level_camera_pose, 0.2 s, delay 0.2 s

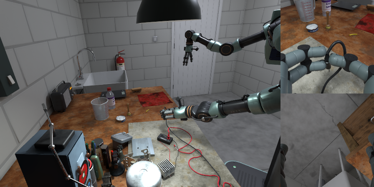R 415 317 1427, 0 100 0, -60 0 -80, 126, tips 0 -75 146, 12 74 147, -12 74 147. L 102 435 759, -71 33 63, 68 8 73, 2, tips 0 11 129, 12 -9 130, -12 -8 130. Camera 1410, -2 39 92, 100 6 0
R604579607500600500440500420126t500500500i500500500m500500500 L525609440429533563568508573002t500500500i500500500m500500500

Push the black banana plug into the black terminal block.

L519611420408514538538503592000t500486490i500512493m500511493
